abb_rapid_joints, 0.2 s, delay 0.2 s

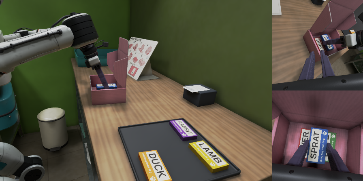R joints 111 14 -105 91 -92 82 96, 535 -49 54, 36 -12 -93, -34 -94 0, 54. L joints 97 57 -85 87 -47 66 -1, 541 158 153, 17 -77 -61, -52 -60 61, 18. Torso joints 266. Base. Camera 168 -803 358, 56 74 -37, 81 -59 5
T_ROB_R: MoveAbsJ [110.8,13.7,-104.5,90.8,-92.1,82.3,96.0], vmax, fine, tool0;
T_ROB_R: g_MoveTo 53.9;
T_ROB_L: MoveAbsJ [96.7,56.9,-84.8,87.0,-47.4,65.8,-1.5], vmax, fine, tool0;
T_ROB_L: g_MoveTo 17.6;
Set_torso [266.1];
Set_base [0.0,0.0,0.0];

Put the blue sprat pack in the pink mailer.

T_ROB_R: MoveAbsJ [109.3,13.6,-105.6,91.5,-93.7,81.1,97.1], vmax, fine, tool0;
T_ROB_R: g_MoveTo 51.5;
